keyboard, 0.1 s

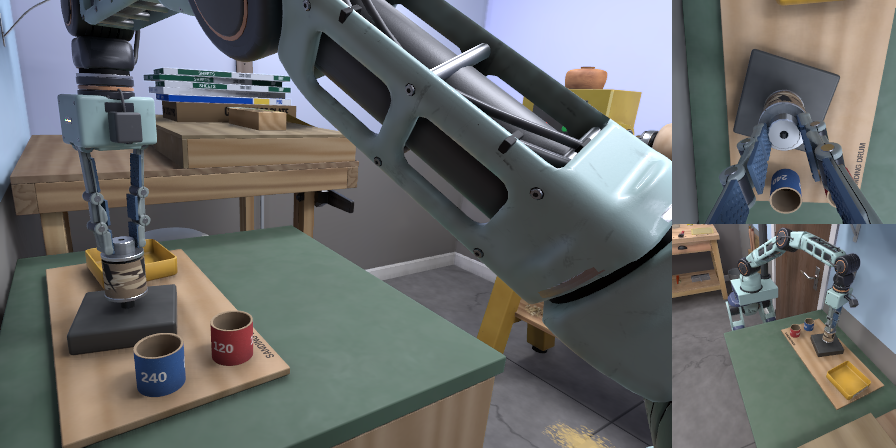R -286 194 563, 0 100 -1, 63 0 78, 31. Base. Camera 347, 1 28 96, 100 -5 0

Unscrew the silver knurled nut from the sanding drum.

> q2 x7
